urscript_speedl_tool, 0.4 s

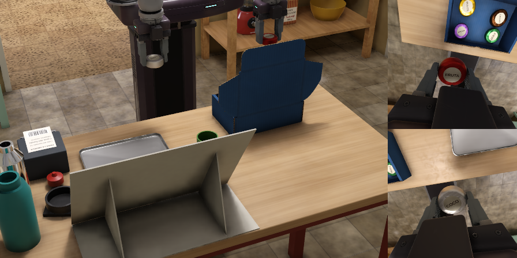R -132 739 1544, 0 100 0, -92 0 -38, 55. L 222 742 1691, 0 100 -1, -93 0 -38, 55. Base. Camera 963, -1 54 84, 100 2 0

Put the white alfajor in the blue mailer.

speedl(in_tool([-0.001, -0.001, 0.000, -0.01, 0.00, 0.00]), a=5) # right
rq_move(113) # right
speedl(in_tool([-0.001, -0.001, 0.000, 0.00, 0.00, 0.00]), a=5) # left
rq_move(113) # left
set_base([-0.015, 0.108, 0.023])
